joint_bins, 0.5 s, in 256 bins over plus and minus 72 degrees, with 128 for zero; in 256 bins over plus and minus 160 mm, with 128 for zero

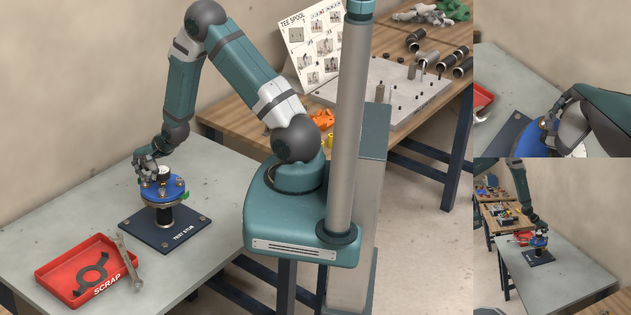R joints 27 46 121 -24 8, 515 -213 168, 5 7 -100, 83 -56 0, 6, tips 18 31 106, 18 61 108, 7 44 66. Torso joints 816. Base. Camera -112 1333 1333, 19 -81 -55, -97 -23 0

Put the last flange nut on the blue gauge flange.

128 132 127 125 128 7 128 128 128 128 128 128 128 128 128 128 128 128 128
